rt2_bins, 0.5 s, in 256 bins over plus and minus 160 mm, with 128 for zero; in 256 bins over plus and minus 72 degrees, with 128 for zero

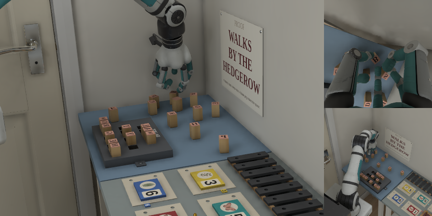R 703 322 62, 13 29 -95, 76 -64 -9, 27, tips 0 -29 147, 26 -9 108, 11 15 147, -11 15 147, -26 -8 108. Camera 107 -1126 559, 33 88 -34, 93 -37 -6

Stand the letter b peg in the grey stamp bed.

0 129 128 112 128 127 127 211 128 128 128 128 128 128 128 128 128 128 128 128 128 128 128
